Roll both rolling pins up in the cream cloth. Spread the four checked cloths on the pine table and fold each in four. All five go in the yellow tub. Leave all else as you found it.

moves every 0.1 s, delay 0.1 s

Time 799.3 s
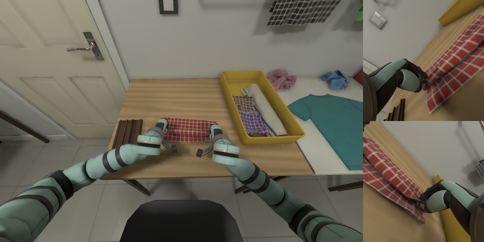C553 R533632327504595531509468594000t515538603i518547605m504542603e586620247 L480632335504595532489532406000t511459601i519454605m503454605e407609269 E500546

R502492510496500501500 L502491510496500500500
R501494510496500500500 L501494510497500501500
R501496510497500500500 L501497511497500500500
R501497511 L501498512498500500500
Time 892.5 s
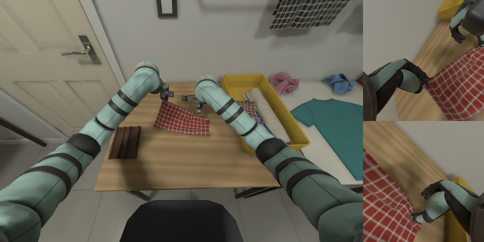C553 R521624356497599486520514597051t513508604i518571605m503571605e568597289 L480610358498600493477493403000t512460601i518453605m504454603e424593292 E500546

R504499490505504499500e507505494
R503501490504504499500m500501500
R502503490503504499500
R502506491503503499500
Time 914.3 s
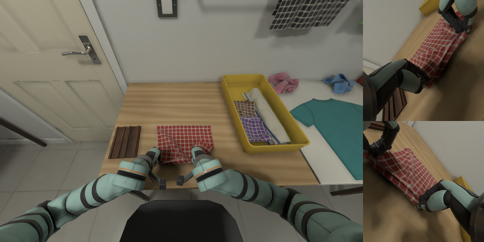C553 R512634297500600503495497600000t511536605i519543606m504535604e581619257 L474634296500600502482502402000t512460601i518453605m502454603e403616250 E500546

L499500488497498500500
R500500499 L500499489497499500500
L500499491498499501500
L500500493499499501500
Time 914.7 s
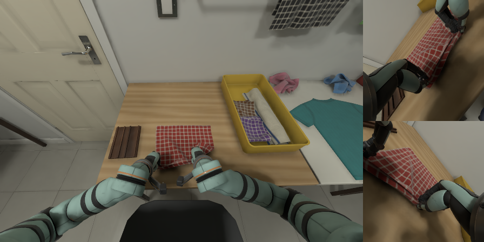C553 R512635297500600503495497600000t511536605i519543606m504535604e581619256 L473635291500600497485497401000t512460601i518453605m502454603e405618246 E500546

R501499499
L499499498
hold
hold
R501499498t506534480 L500499499499500500500
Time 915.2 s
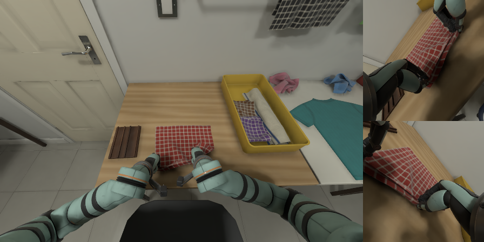C553 R512635297500600503495497600000t511536605i519543606m504535604e581619256 L473635290499600497485497401000t512460601i518453605m502454603e406619244 E500546

R501499497500499500500t505527486i496481490m500495496e503498503 L500499498t504485492i499516493m502505498
R501499497499498500500t502509496i498496498m500507501e503498503 Lt502499500i500505498m501500500
R501499497498498500500t501501499i498499499e502499501 L499498498t501510503i500497500m501496501
R501498497t501494500i499507500m499511501e501499500 L499498498499500500500t501514503i500494500m500493501
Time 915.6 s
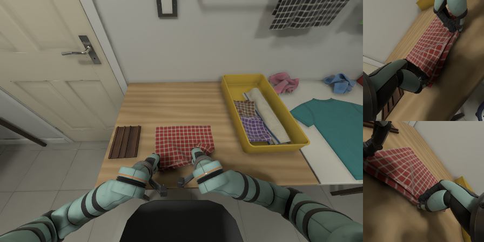C553 R512635296500600502494498600000t511536604i519545606m504540605e581618257 L473635290499600496485496401000t512461601i518453605m503453604e406620244 E500546

R500498496499499500500t502496501i499501499m499506501e501499500 Lt500513503i500496500m500495501
R500499496498498500500t501490500i499506498m499512501 L501499498t500511502i500493501m500494501
R500499497t501496500i499502498m499507500 L501499498499500500500t500504500i500497500m500497500
R500498497499499500500t500493500i499508498m500512500 L500498498t500504500i500495500m500495500
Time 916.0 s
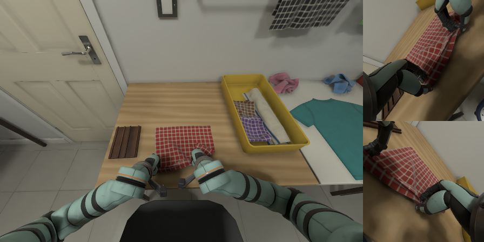C553 R512635295500600499491501600007t513530605i517549605m503549605e582618257 L473635289499600495485495401017t513476605i518446605m503446605e407620244 E500546

R500498497498498500500t500497500i500505499m500508500 Lt500501500i500499500m500499500
R500498497t500493500i500510499m500512499 Lt500505500i500495500m500495500
R500498497499498500500t500496500i500507500m500508500 L501498498499500501500t500502500i500498500m500498500
R501495497498497500500t500491500i500512500m501512499 L501494499t500505500i500495500m500495500
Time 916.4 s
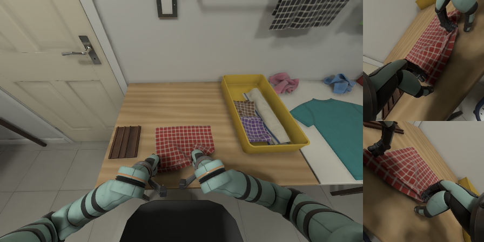C553 R512634294500600497489503599023t513524604i517558603m503560604e582618256 L473635289499600494486494401024t513479605i518443605m503442605e407620243 E500546

R501491498498495499500t500494500i500503501m501503500 L500491501500500500500t500502500i500498500m500498500
R501489498498494499500t500492500i501504502m500502501 L500489502t500506500i500495500m500495500
R500489499498494500500i501500501m500498501 L501489502t500502500i500498500m500498500e512505498
R501487501498492500500t500493500i500504501m500503501 L501488504501499500500t500505500i500495500m500495500e527512486
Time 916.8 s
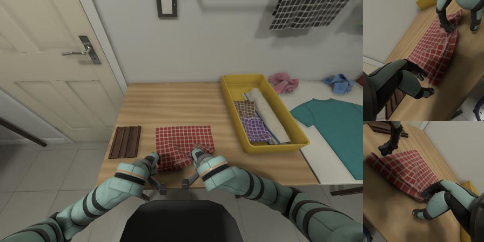C553 R512631293501600494482506598037t513516604i518565605m503566605e582618257 L473631289499600493486493401032t512483605i518438605m503438605e410621243 E500546

R502484504498490499500t500496500i500501500m500501500 L501486506501498500500t500502500i500498500m500498500e542515477
R503483505498489499500t500493500i500506500m500506500 L501485507501498500500t500505500i500495500m500495500e545512480
R502485504498490499500 L501486506501498501500e537507489
R501491503498494500500 L500491503e520503496
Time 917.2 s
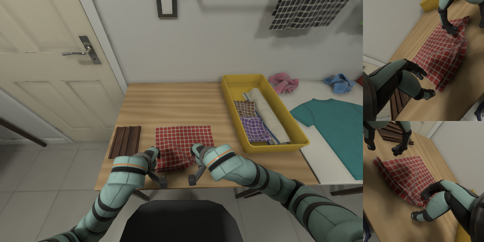C553 R513625295503600491467509594047t513510604i518569605m503569605e583615262 L474626293499600494488494401040t512487605i518434605m503434605e426627235 E500546

R500496501499498500500 Le505501499
L499499499501500500500
L500499499
hold
